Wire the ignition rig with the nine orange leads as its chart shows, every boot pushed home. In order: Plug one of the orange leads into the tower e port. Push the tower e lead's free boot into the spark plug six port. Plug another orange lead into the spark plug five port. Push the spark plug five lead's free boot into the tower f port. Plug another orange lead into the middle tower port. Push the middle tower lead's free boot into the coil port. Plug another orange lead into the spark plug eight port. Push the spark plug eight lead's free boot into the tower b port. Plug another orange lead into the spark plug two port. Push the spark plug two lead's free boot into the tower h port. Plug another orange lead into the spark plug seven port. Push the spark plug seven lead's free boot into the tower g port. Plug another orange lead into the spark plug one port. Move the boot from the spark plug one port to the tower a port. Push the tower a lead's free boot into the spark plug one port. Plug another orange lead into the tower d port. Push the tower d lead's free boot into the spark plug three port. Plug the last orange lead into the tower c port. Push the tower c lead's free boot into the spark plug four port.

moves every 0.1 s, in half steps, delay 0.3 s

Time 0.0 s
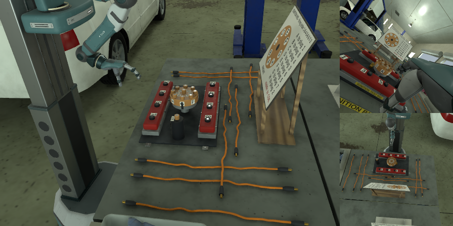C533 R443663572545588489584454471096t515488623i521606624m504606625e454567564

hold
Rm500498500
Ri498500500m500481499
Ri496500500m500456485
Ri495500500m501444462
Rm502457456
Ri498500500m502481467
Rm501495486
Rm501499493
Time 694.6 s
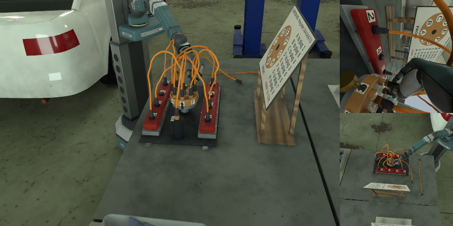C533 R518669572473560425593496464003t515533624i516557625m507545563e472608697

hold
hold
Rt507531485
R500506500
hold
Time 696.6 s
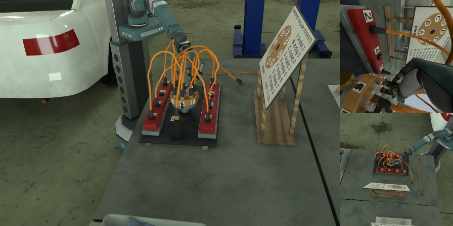C533 R518667572473560425593496464003t515533623i516557625m507545563e472606697

hold
hold
hold
hold
R500500500
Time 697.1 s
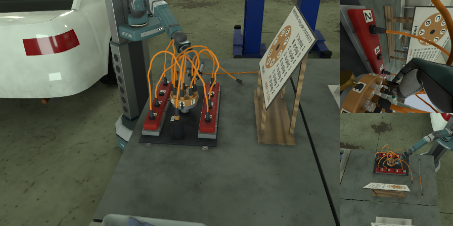C533 R518667572473560425593496464003t516533624i516557625m507545563e472606697

hold
hold
R500502503
hold
R500502503
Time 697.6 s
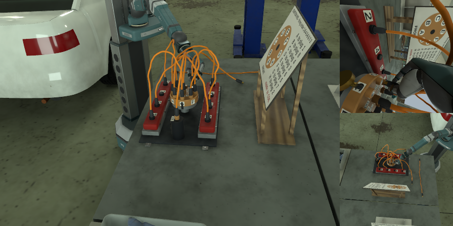C533 R518667572473560425593496464003t516533624i516557625m507545563e472607697

R500502503
R501504501
R500504500
R500506500
R500506500
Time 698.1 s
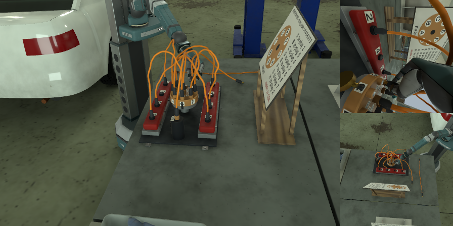C533 R518668572473560425593496464003t517533624i516557625m507545563e472606697

R500506500
R500504500
R500504500
R500506500
R501506501
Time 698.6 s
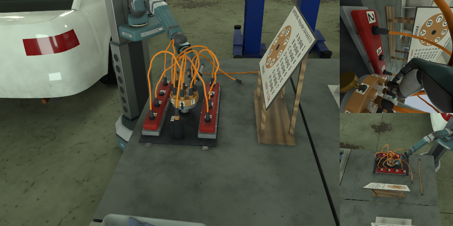C533 R518669572473560425593496464003t517533624i516557625m507545563e472607697

R501508501
hold
hold
hold
hold
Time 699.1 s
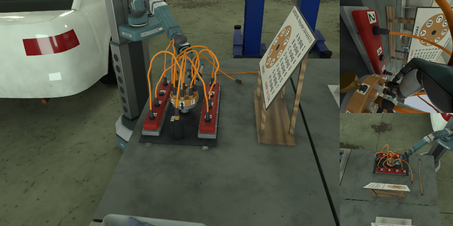C533 R518669572473560424593496464003t516533624i516557625m507545563e472607697

R500502500
R500498500
R501496499t504531485
R500492500
R500490500
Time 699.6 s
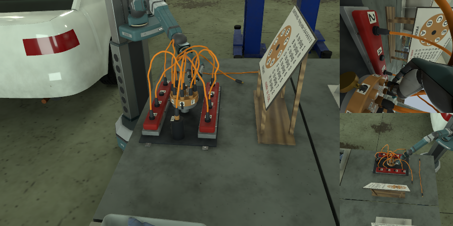C533 R518669572473560424593496464003t516533624i516557625m507545563e472607697

R500490500
hold
hold
hold
hold
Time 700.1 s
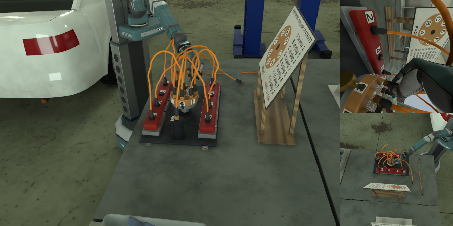C533 R518668572473560425593496464003t516533623i516557625m507545563e472606697

hold
R500502500
R500504500
R500504500
hold
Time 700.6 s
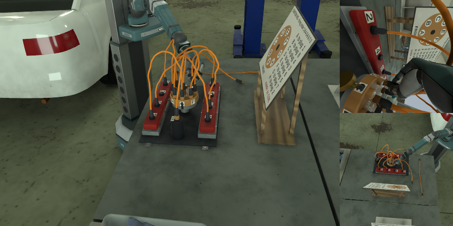C533 R518668572473560425593496464003t516533623i516557625m507545563e472606697

hold
R501500501
hold
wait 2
R500502500
R500504500
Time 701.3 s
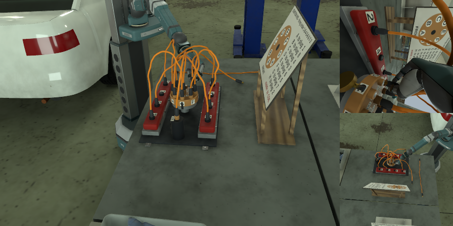C533 R518668572473560425593496464003t516533623i516557625m507545563e472607697

R500508500
R499508501
R499508501
R500508500
R501506499
R501506499
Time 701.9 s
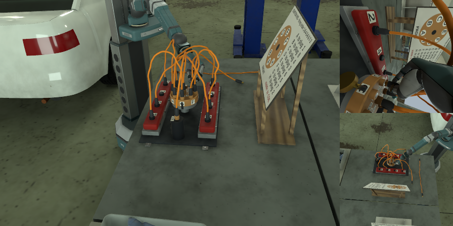C533 R518670572473560425593496464002t515534623i516557625m507545563e472607697

R500508500
hold
hold
R501508499
R499506499
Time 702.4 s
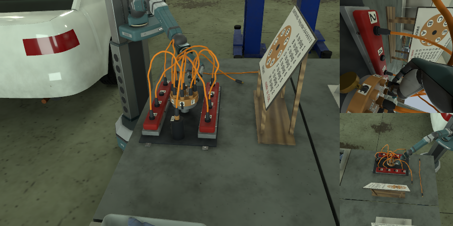C533 R518670572473560424593496464002t514534623i516557625m507545563e472607697

R497504500
R499504501
R500502500
R501502499
hold
